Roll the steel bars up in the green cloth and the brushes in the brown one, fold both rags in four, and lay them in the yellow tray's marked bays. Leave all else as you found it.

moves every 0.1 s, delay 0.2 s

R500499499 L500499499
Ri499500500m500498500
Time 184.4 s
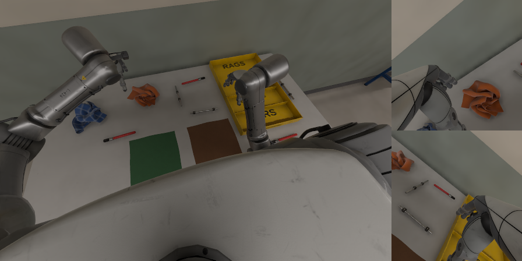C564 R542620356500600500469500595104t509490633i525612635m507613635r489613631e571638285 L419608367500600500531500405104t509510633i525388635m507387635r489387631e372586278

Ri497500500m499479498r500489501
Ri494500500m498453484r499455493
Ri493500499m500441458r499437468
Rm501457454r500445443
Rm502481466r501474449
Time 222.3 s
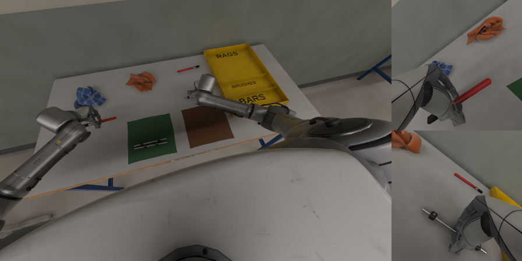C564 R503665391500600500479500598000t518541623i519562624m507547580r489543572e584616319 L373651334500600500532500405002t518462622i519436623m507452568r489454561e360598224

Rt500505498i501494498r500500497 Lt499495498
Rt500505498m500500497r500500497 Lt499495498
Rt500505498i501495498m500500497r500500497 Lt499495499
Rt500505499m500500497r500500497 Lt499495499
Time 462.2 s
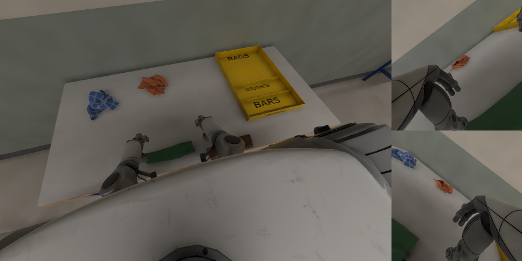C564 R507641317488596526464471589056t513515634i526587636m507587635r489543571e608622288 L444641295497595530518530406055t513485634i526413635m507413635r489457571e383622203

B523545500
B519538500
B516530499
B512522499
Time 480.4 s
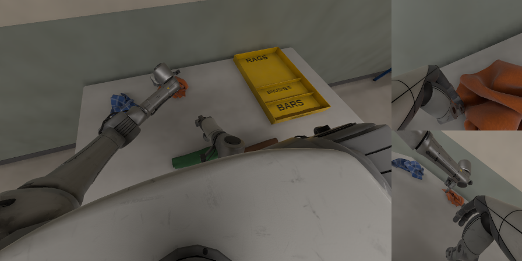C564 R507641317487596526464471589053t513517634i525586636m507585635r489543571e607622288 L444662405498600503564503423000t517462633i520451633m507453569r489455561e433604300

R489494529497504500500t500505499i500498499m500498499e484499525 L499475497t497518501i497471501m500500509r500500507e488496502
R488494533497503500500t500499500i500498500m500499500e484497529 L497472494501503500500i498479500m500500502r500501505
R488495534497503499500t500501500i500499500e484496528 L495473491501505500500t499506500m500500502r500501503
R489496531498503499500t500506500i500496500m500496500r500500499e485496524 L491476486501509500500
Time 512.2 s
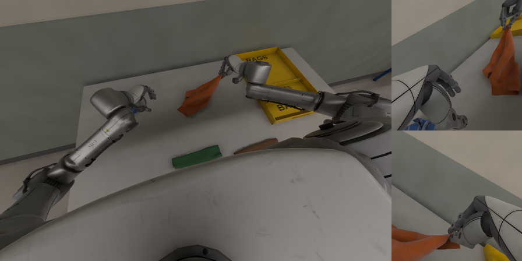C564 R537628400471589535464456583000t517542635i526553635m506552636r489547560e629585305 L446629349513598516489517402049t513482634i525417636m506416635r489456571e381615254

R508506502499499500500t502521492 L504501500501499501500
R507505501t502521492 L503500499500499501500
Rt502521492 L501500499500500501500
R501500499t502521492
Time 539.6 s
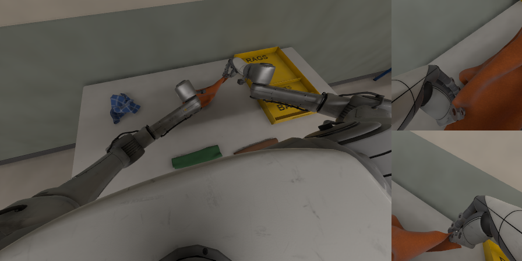C564 R541632401471590533464457583000t517542635i526553635m506552636r489547560e629585304 L485660378503600502532500405014t516467634i525438636m506435635r489457572e434619285

Rt502521492 Lt501496500i500506499m500505500
Rt502521492 Li500506499m500505500
Rt502521492 Lt501496500i500505499m500505500
Rt502521492 Lt501496500m500505500
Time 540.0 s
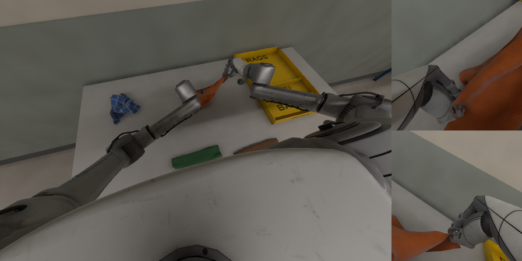C564 R541632401471590533464457583000t517542635i526553635m506552636r489547560e629585304 L485660378503600502532500405003t516462634i525445635m506441635r489457572e434619285

Rt502521492 Li500503500m500505500
Rt502521492 Lt501495500m500506500
Rt502521492 Lt501494500m500506499
Rt502521492 Lt501496499m500503498
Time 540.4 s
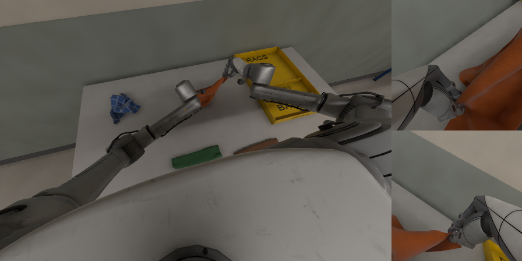C564 R541632401471590533464457583000t517542635i526553635m506552636r489547560e629585304 L485660378503600502532500405000t516462635i526448635m507444637r489457572e434619285

Rt502521492 Lt501488497i499504499m500506497r500500498
Rt502521492 Lt502481494i497507497m499508496r500500497
Rt502521492 Lt503478492i497509496m499510495r500500497
Rt502521492 Lt502479492r500500497
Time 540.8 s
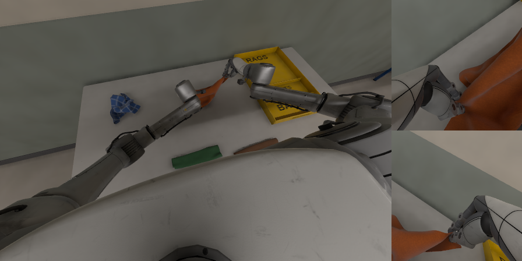C564 R541632401471590533464457583000t517542635i526553635m506552636r489547560e629585304 L485660378503600502532500405000t517461635i526448635m507447636r489457570e434619285

Rt502521492 Lt502479492r500500497
Rt502521492 Lt502479492r500500497
Rt502521492 Lt502479492r500500497
Rt502521492 Lt502479492r500499497
Rt502521492 Lt502479492r500499497
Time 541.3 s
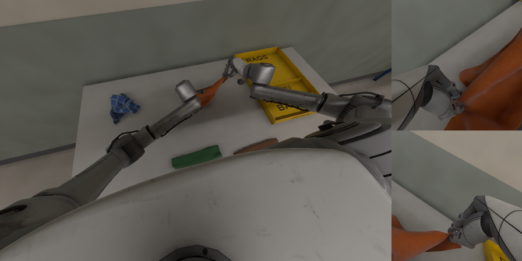C564 R541632401471590533464457583000t517542635i526553635m506552636r489547560e629585304 L485660378503600502532500405000t517460635i527448635m507448636r489457566e434619285

Rt502521492 Lt502479492r500499497
Rt502521492 Lt502479492r500499497
Rt502521492 Lt502479492
Rt502521492 Lt502479492r500499499
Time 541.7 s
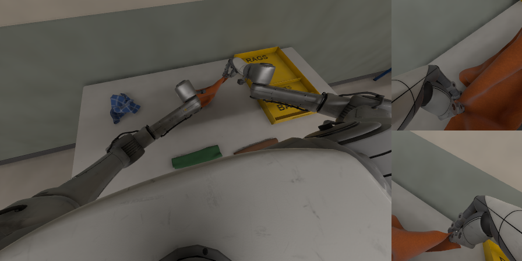C564 R541632401471590533464457583000t517542635i526553635m506552636r489547560e629585304 L485660378503600502532500405000t517460635i527448635m507448636r489455562e434619285

Rt502521492 Lt502479492r500498499
Rt502521492 Lt502479492
Rt502521492 Lt502479492
Rt502521492 Lt502479492
Rt502521492 Lt502479492
Rt502521492 Lt502479492
Rt502521492 Lt502479492
Rt502521492 Lt502479492
Rt502521492 Lt502479492
Rt502521492 Lt502479492
Rt502521492 Lt502479492
Rt502521492 Lt502479492
Rt502521492 Lt502479492
Rt502521492 Lt502479492
Rt502521492 Lt502479492
Rt502521492 Lt502479492
Rt502521492 Lt502479492
Rt502521492 Lt502479492
Rt502521492 Lt502479492
Rt502521492 Lt502479492
Rt502521492 Lt502479492
Rt502521492 Lt502479492
Rt502521492 Lt502479492
Rt502521492 Lt502479492
Rt502521492 Lt502479492
Rt502521492 Lt502479492
Rt502521492 Lt502479492
Rt502521492 Lt502479492
Rt502521492 Lt502479492
Rt502521492 Lt502479492
Rt502521492 Lt502479492
Rt502521492 Lt502479492
Rt502521492 Lt502479492
Rt502521492 Lt502479492
Rt502521492 Lt502479492
Rt502521492 L499496499t502479492
R499498499t502521492 L498493498t502479492
R499496499t502521492 L498490498501500500500t502479492
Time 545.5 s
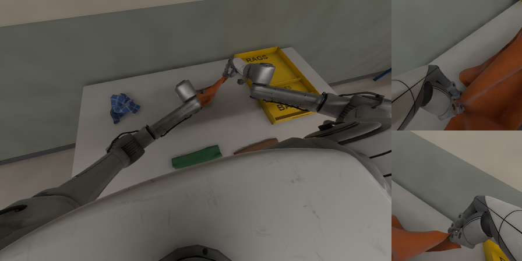C564 R541632401471590533464457583000t517542635i526553635m506552636r489547560e629585304 L485660378503600502532500405000t517460635i527448635m507448635r489453560e434619285

R499495498t502521492 L498488498t502479492
R499495498500501500500t502521492 L497484498502500501500t502479492
R499494498t502521492 L497480497502500501500t502479492
R499493499500501499500t502521492e500493505 L496477497503500501500t502479492
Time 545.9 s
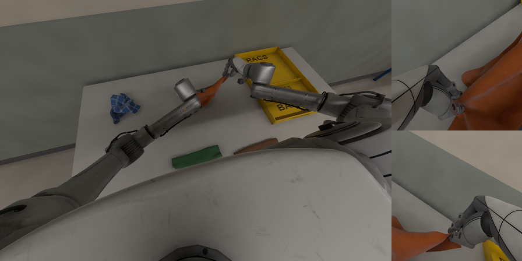C564 R541631401471590533464457583000t517542635i526553635m506552636r489547560e629584304 L484656378503600503532502405000t517460635i527448635m507448635r489453560e433619285

R499493499t502521492e500493505 L496476497503500501500t502479492
R499493499501501499500t502521492e500495504 L496475497503500501500t502479492
R499493498501502499500t502521492e500497503 L496474497503500501500t502479492
R498492498t502521492e499498503 L495474497503500501500t502479492
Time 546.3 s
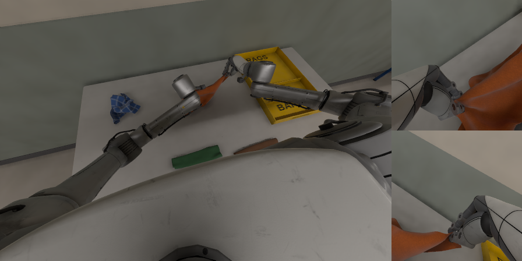C564 R541629401472590534465458583000t517542635i526553635m506552636r489547560e630582305 L483647377502600507532506405000t517460635i527448635m507448635r489453560e430618286

R497491498500501499500t502521492 L495474497503500501500t502479492
R496490499500501499500t502521492 L494474498503500502500t502479492
R495489499500501499500t502521492 L492474498503500502500t502479492e494492507
R492486498501501499500t502521492 L490473499504500501500t502479492e491492507
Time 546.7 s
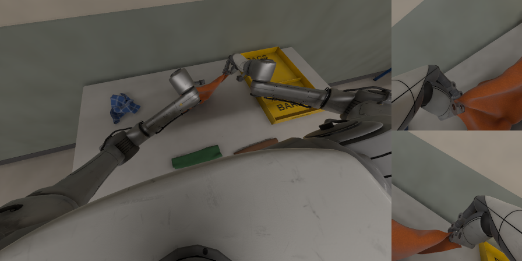C564 R541626401474590535466458584000t517542635i526553635m506552636r489547560e630580306 L481636377500599512532511406000t517460635i527448635m507448635r489453560e428616287

R490484498501502499500t502521492 L488473499504500501500t502479492
R486482498500502499500t502521492 L485473500504500501500t502479492
R484480499500502498500t502521492 L483473500504500502500t502479492
R482478499t502521492 L482473501504500502500t502479492e485489506
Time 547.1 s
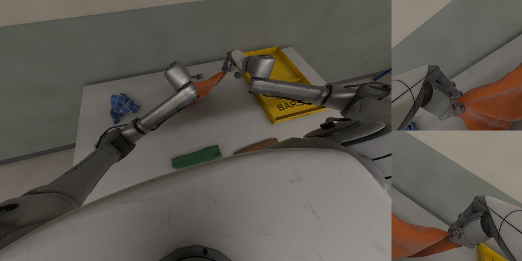C564 R537620401476590536467457584000t517542635i526553635m506552636r489547560e629578310 L477625377498599517532517407000t517460635i527448635m507448635r489453560e424614289

R482477499501501498500t502521492 L481473501504500502500t502479492e476482510
R481477498501502498500t502521492 L480473501505500501500t502479492e470476512
R481477498t502521492 L480474501505500501500t502479492e474480509
R480477498500502499500t502521492 L480474501504500501500t502479492e482485505
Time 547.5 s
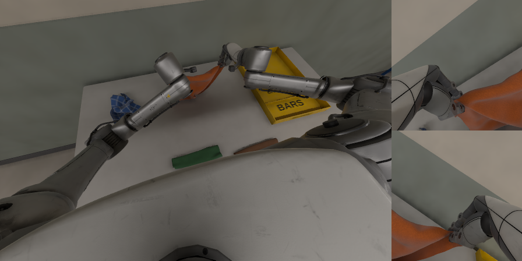C564 R530612401479590537468458585000t517542635i526553635m506552636r489547560e625576316 L469614378496597523531523408000t517460635i527448635m507448635r489453560e414607292

R481477499501502499500t502521492 L480474501504500502500t502479492e486489503
R480477500501502499500t502521492 L480474501504500502500t502479492e486490502
R480478501t502521492 L480476502504500501500t502479492e486490502
R479478501500501499500t502521492 L479477503504500501500t502479492
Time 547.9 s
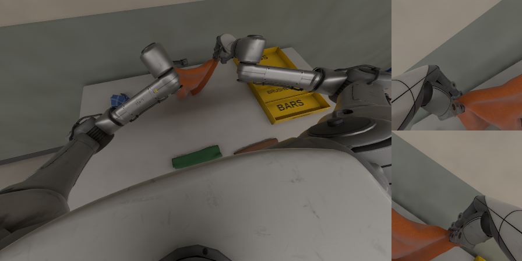C564 R523603401481590538470457585000t517542635i526553635m506552636r489547560e620575323 L461604379493595530530530410000t517460635i527448635m507448635r489453560e407602294

R479479502t502521492 L479478503503500501500t502479492
R479479503t502521492 L479478503503500501500t502479492
R479480504500500499500t502521492 L479480504503500501500t502479492
R479480504t502521492 L478481504503499501500t502479492
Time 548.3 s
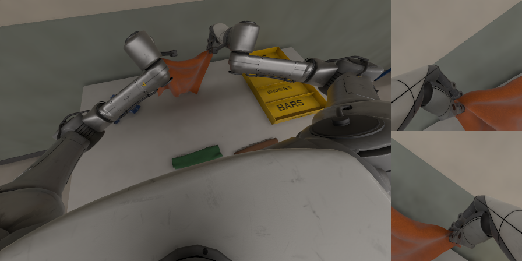C565 R514594402482591539471458586000t517542635i526553635m506552636r489547560e612573331 L453594381492594534530535411000t517460635i527448635m507448635r489453560e402598294

R478481504t502521492e479493518 L478482504t502479492
R479481505501500500500t502521492 L479482505502500501500t502479492
R479482505t502521492 L480482505503500501500t502479492
R481483504t502521492 L480483504t502479492
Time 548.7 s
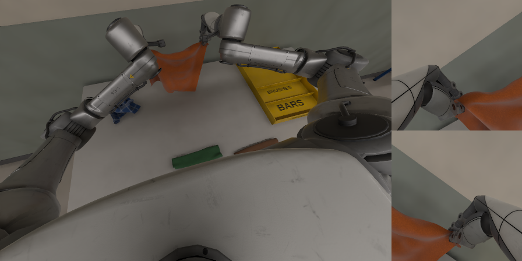C565 R506587405483591538471458586000t517542635i526553635m506552636r489547560e604570338 L444587384491593537530538412000t517460635i527448635m507448636r489453560e397594293

R482484503t502521492 L482485503502500500500t502479492
R485486503t502521492 L484487503t502479492e489490499
R487488502t502521492 L487489502502500501500t502479492
R490491502t502521492 L490491501t502479492
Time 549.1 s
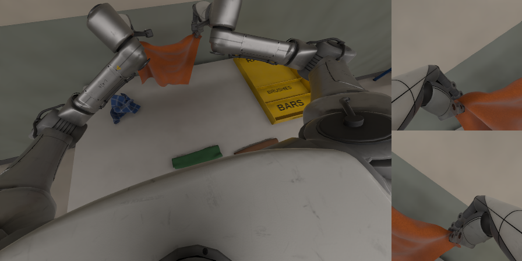C565 R498580407483591539471458586000t517542635i526553635m506552636r489547560e597568343 L436580386490591540530541414000t517460635i527448635m507448636r489453560e392591293

R492493501t502521492 L493493500t502479492
Rt502521492 L496495500t502479492
Rt502521492 Lt502479492
Rt502521492 Lt502480492
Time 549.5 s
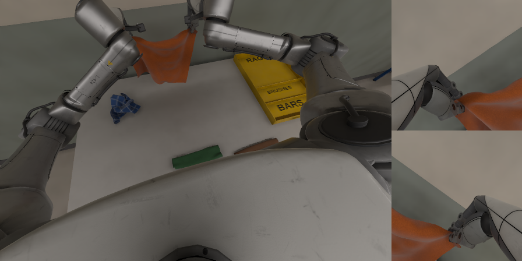C565 R495577408483591539471458586000t517542635i526553635m506552636r489547560e593567345 L432577387489591541529542414000t517460635i527448635m507448636r489453560e390589293

Rt502521492 Lt502480492
Rt502521492 Lt502479492
Rt502521492 Lt502479493
Rt502521492 Lt502479493
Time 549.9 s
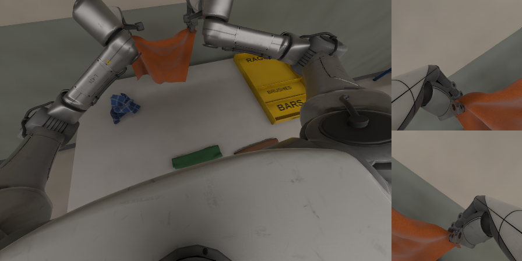C565 R494577408483591539471458586000t517542635i526553635m506552636r489547560e593567345 L432577387489591541529542414000t517460635i527448635m507448635r489453560e390589293

Rt502521492 Lt502479493
Rt502521492 Lt502479492
Rt502521492 Lt502480492
Rt502521492 Lt502480492
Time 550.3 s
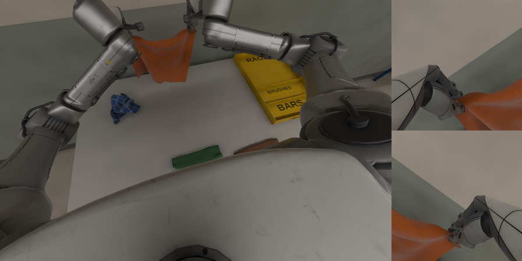C565 R495577408483590539471458586000t517542635i526553635m506552636r489547560e593567344 L432577387489591541529542414000t517460635i527448635m507448636r489453560e390589293

Rt502521492 Lt502480492
Rt502521492 Lt502479493
Rt502521492 Lt502479493
Rt502521492 Lt502479493
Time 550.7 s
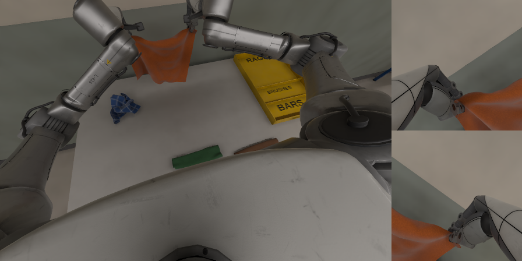C565 R495577408483590539471458586000t517542635i526553635m506552636r489547560e593567344 L432577387489591541529542414000t517460635i527448635m507448635r489453560e390589293

Rt502521492 Lt502479492
Rt502521492 Lt502480492
Rt502521492 Lt502480492
Rt502521492 Lt502480492
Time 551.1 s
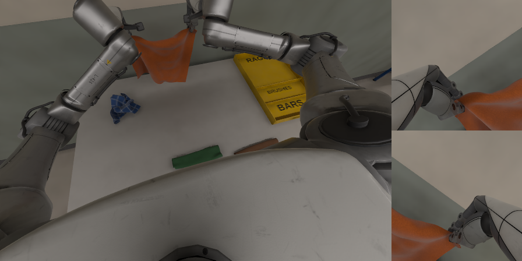C565 R495577408483590539471458586000t517542635i526553635m506552636r489547560e593567344 L432577387489591541529542414000t517460635i527448635m507448636r489453560e390589293

Rt502521492 Lt502479493
Rt502521492 Lt502479493
Rt502521492 Lt502479493
Rt502521492 Lt502480492
Rt502521492 Lt502480492
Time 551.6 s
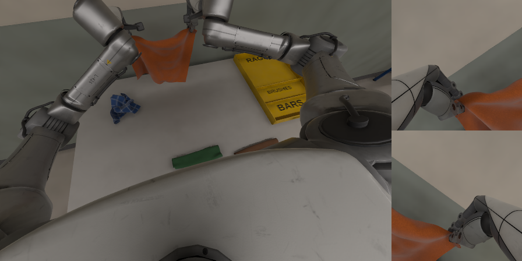C565 R495577408483590539471458586000t517542635i526553635m506552636r489547560e593567344 L432577387489591541529542414000t517460635i527448635m507448636r489453560e390589293

Rt502521492 Lt502480492
Rt502521492 Lt502479493
Rt502521492 Lt502479493
Rt502521492 Lt502479493
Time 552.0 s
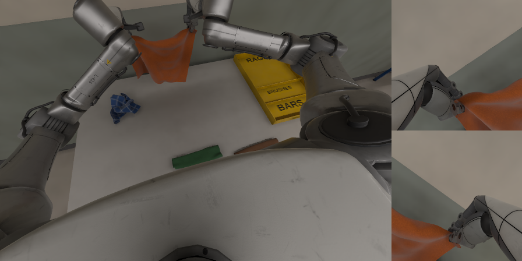C565 R495577408483590539471458586000t517542635i526553635m506552636r489547560e593567344 L432577387489591541529542414000t517460635i527448635m507448635r489453560e390589293

Rt502521492 Lt502480492
Rt502521492 Lt502480492
Rt502521492 Lt502480492
Rt502521492 Lt502479493
Rt502521492 Lt502479493
Rt502521492 Lt502479493
Rt502521492 Lt502480492
Rt502521492 Lt502480492
Rt502521492 Lt502480492
Rt502521492 Lt502480493
Rt502521492 Lt502479493
Rt502521492 Lt502479493
Rt502521492 Lt502479492
Rt502521492 Lt502480492
Rt502521492 Lt502480492
Rt502521492 Lt502480492
Rt502521492 Lt502479493
Rt502521492 Lt502479493
Rt502521492 Lt502479493
Rt502521492 Lt502480492
Rt502521492 Lt502480492
Rt502521492 Lt502480492
Rt502521492 Lt502479493
Rt502521492 Lt502479493
Rt502521492 Lt502479493
Rt502521492 Lt502480492
Rt502521492 Lt502480492
Rt502521492 Lt502480492
Rt502521492 Lt502480493
Rt502521492 Lt502479493
Rt502521492 Lt502479493
Rt502521492 Lt502479492
Rt502521492 Lt502480492
Rt502521492 Lt502480492
Rt502521492 Lt502480492
Rt502521492 Lt502479493
Rt502521492 Lt502479493
Rt502521492 Lt502479493
Rt502521492 Lt502480492
Rt502521492 Lt502480492
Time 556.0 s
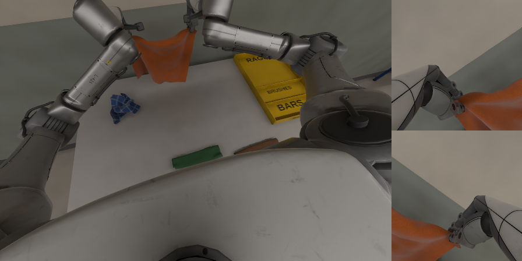C565 R495577408483590539471458586000t517542635i526553635m506552636r489547560e593567344 L432577387489591541529542414000t517460635i527448635m507448636r489453560e390589293

Rt502521492 Lt502480492
Rt502521492 Lt502479493
Rt502521492 Lt502479493
Rt502521492 Lt502479493
Rt502521492 Lt502480492
Rt502521492 Lt502480492
Rt502521492 Lt502480492
Rt502521492 Lt502480493
Rt502521492 Lt502479493
Rt502521492 Lt502479493
Rt502521492 Lt502479492
Rt502521492 Lt502480492
Rt502521492 Lt502480492
Rt502521492 Lt502480492
Rt502521492 Lt502479493
Rt502521492 Lt502479493
Rt502521492 Lt502479493
Rt502521492 Lt502480492
Rt502521492 Lt502480492
Rt502521492 Lt502480492
Rt502521492 Lt502479493
Rt502521492 Lt502479493
Rt502521492 Lt502479493
Rt502521492 Lt502480492
Rt502521492 Lt502480492
R499499498t502521492 L500500497t502480492
R500499496499500500500t502521492 L500501496t502480493
R501500494t502521492 L501503494499500499500t502479493
R502500493499500499500t502521492 L501504493498500499500t502479493
R502500492498500499500t502521492 L502506492498500499500t502479492
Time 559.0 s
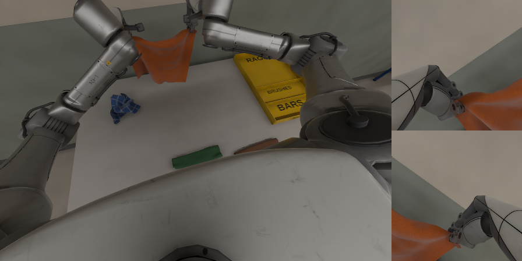C565 R495577407483591538471458586000t517542635i526553635m506552636r489547560e594567344 L432578387489591541529542414000t517460635i527448635m507448635r489453560e390590292

R502500490497500499500t502521492 L503508490498500499500t502480492
R503501488497500499500t502521492 L503510488497500499500t502480492
R504502487497500499500t502521492 L503511487497500499500t502480492
R504502486496500499500t502521492 L504512486496500499500t502479493
